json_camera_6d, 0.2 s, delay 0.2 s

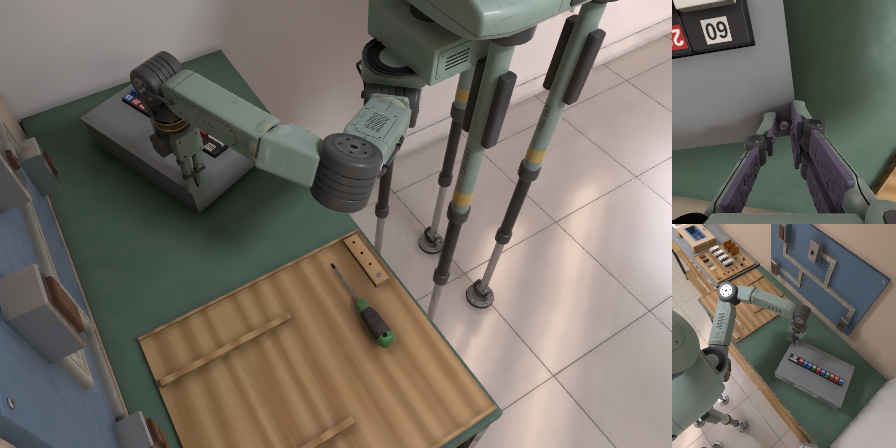R -292 -95 1109, 1 60 80, 69 57 -44, 15. Base. Camera 923, -1 -60 -80
{"arm": {"position": [-0.292, -0.095, 1.109], "rotation": [0.722, -0.558, 0.408, 0.692, 0.572, -0.441], "gripper": 0.015}, "base": [0.000, 0.000, 0.000]}

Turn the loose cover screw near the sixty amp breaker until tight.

{"arm": {"position": [-0.296, -0.096, 1.110], "rotation": [-0.134, -0.792, 0.595, 0.991, -0.116, 0.069], "gripper": 0.015}, "base": [0.000, 0.000, 0.000]}
